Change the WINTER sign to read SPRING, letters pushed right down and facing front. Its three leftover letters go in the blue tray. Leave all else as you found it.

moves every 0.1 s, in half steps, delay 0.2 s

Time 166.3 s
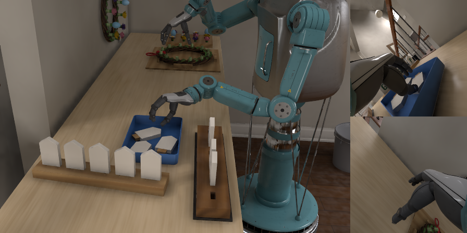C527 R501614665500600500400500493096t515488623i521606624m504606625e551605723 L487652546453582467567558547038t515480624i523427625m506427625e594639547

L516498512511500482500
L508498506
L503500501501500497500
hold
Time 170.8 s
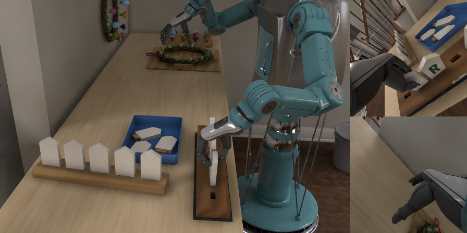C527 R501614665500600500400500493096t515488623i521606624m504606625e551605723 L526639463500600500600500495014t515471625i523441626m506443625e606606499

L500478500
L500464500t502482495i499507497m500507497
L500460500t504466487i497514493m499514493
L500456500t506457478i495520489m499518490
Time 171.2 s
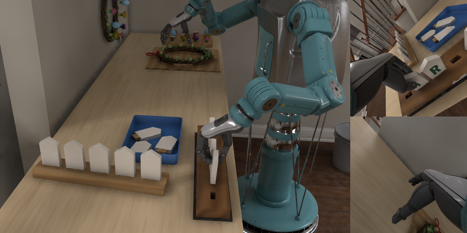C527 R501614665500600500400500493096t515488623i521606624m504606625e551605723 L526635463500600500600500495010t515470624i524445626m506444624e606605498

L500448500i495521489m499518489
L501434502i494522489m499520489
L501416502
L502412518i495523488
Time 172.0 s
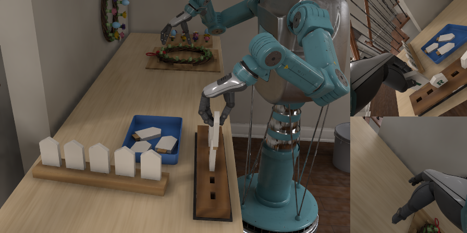C527 R501614665500600500400500493096t515488623i521606624m504606625e551605723 L527609472500600500600500495007t516467624i524445626m507444625e606596494

L505502597
L504504578
L504504560
L501502537
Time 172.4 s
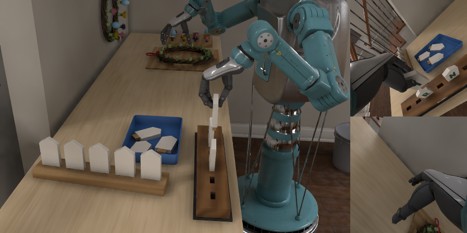C527 R501614665500600500400500493096t515488623i521606624m504606625e551605723 L528608492500600499600500495007t516467624i524445626m507444625e608602496

hold
hold
hold
hold
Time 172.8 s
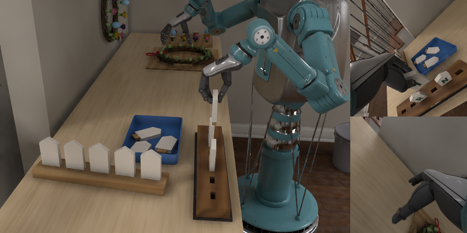C527 R501614665500600500400500493096t515488623i521606624m504606625e551605723 L528608497500600500600500495007t516467624i524445626m507444625e608603497

L500516500497498503500m497521488
L502536499495496504500
L503562501495496504500
L502580499495498504500
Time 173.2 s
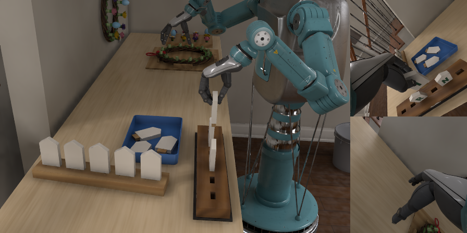C527 R501614665500600500400500493096t515488623i521606624m504606625e551605723 L528612497499600498600501496007t516467624i524445626m507444625e610606498

L500586500
L500580500
L500560500
L500542500
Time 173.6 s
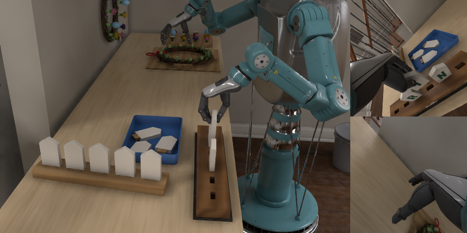C527 R501614665500600500400500493096t515488623i521606624m504606625e551605723 L528628496497600496600503497007t516467624i524445626m507444625e615615505

L500528500
L501522502
L500512500
hold
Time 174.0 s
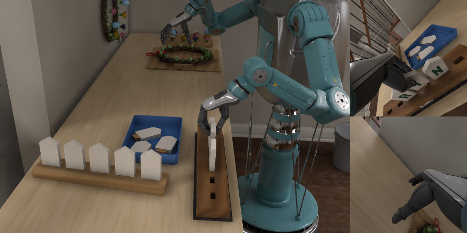C527 R501614665500600500400500493096t515488623i521606624m504606625e551605723 L528636497497600496600503497007t516467624i524445626m507444625e617618507

L500500500
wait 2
L500508500
L500516500
L500520500
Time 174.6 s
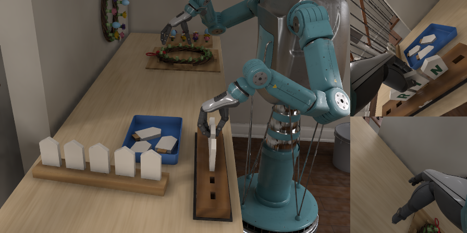C527 R501614665500600500400500493096t515488623i521606624m504606625e551605723 L528637497497600496600503497007t516467624i524445626m507444625e617618508

L500520500
L500520500
L502526499
L502526499
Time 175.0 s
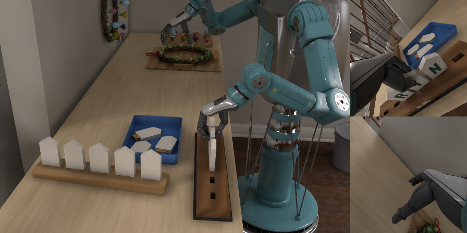C527 R502614665500600500400500493096t515488623i521606624m504606625e551605723 L528639497496600496600504497007t516467624i524445625m507444625e618619509

Lt505459478i495522489m498520488
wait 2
L502516499t503478491i498511495m499510495
L502508499t501500500i501500500m500501500
L500504500t500501500i500499500m500499500
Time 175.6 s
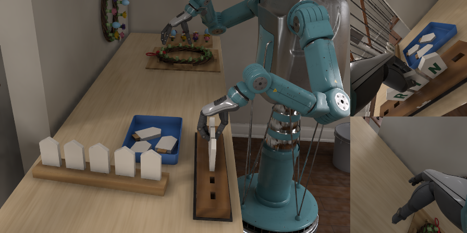C527 R502614666500600500400500493096t515488623i521606624m504606625e551605723 L528639497496600495600504497008t515467624i523445625m506444625e618619509

L500502500t500501500i500499500m500499500
Lt500501500i500498500m500498500
L502498499t500501500i500498500m500498500
L500494500t500507500i500489500m500490500
L500486500t500511500i500485500m500486500
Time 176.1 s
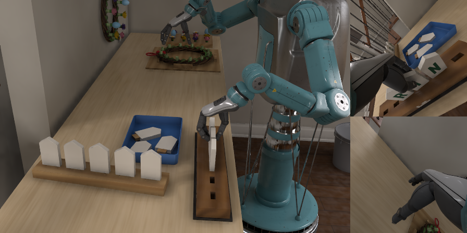C527 R501614665500600500400500493096t515488623i521606624m504606625e551605723 L528640497497600496600503497013t515470624i524442626m506442625e618619509

L500470500t500508500m500488500
L497456497498496501500
L484446488500484500500
L465446475502468499500e452480481
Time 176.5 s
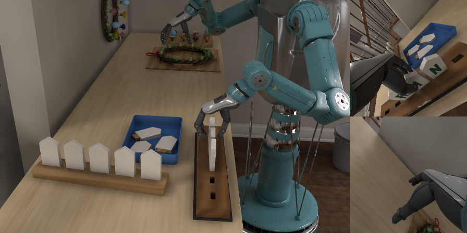C527 R501614665500600500400500493096t515488623i521606624m504606625e551605723 L528635497497600496600503497036t515479624i524428626m506428625e617617507

L439466458502446499500e428480485
L415488443502426499500e408482493
L404502436504414499500e390482505
L403502432503412501500e378482519
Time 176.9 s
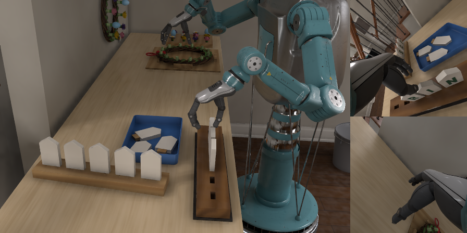C527 R502614665500600500400500493096t515488623i521606624m504606625e551605723 L519627490499600496597502526038t515480624i524427626m506427625e603613504

L404504434503412501500
L404504436503414501500
L412502442501422502500
L426502452498434501500
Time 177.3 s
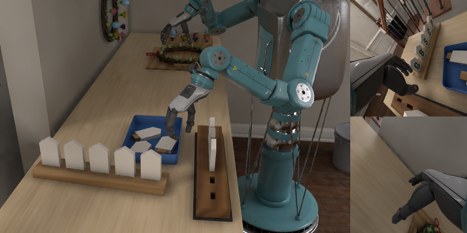C527 R502614665500600500400500493096t515488623i521606624m504606625e551605723 L499627476501600500563500577038t515480624i524427626m506427625e576607509

L445502465498450501500
L461502475499464503500
L479502488499482503500
L491502497498494501500
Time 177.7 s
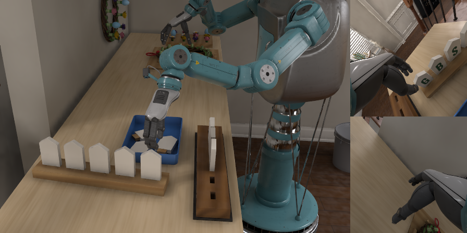C527 R501614665500600500400500493096t515488623i521606624m504606625e551605723 L486627467501600501525499597038t515480624i524427626m506427625e557593518

hold
hold
hold
hold
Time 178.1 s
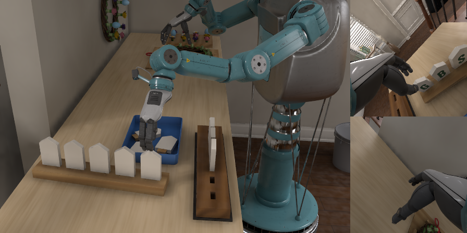C527 R501614665500600500400500493096t515488623i521606624m504606625e551605723 L484627466500600500519500598038t515480624i524427626m506427625e555591519

L502518499t500497500i500504499m500502500
L501536497t500495500i500506499m500504500
L499552498i500505500m500504500
L500554500t500496500i500503500m500504500
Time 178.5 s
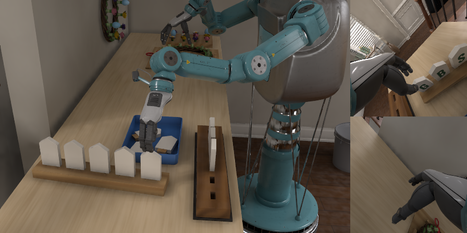C527 R501614665500600500400500493096t515488623i521606624m504606625e551605723 L484631466500600500519500598033t515478624i524430625m506429625e556593519

L501550502t500497500i500504500m500504500
L500538500t500497500i500504500m500504500
L500522500t500497500i500504500m500504500
L500512500t500496500i500504500m500504500
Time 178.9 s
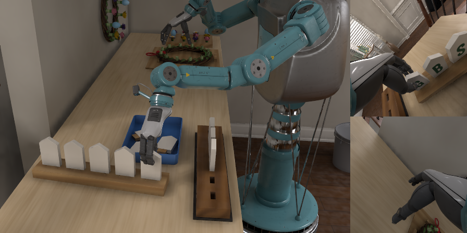C527 R501614665500600500400500493096t515488623i521606624m504606625e551605723 L484641466500600500519500598024t515473624i524435625m506434625e556595520

Lt500496500i500504500m500504500
Lt500496500i500504500m500504500
Lt500496500i500504500m500504500
Lt500496500i500504500m500504500
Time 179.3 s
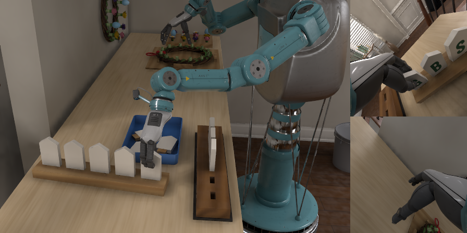C527 R501614665500600500400500493096t515488623i521606624m504606625e551605723 L484642466500600500519500598014t515469624i524440625m506439625e556595520

Lt500501500i500501500m500505500
Lt500492498i499503499m500503499
Lt502475490i498511495m499509494
L500492500t505461480i496518491m499516490
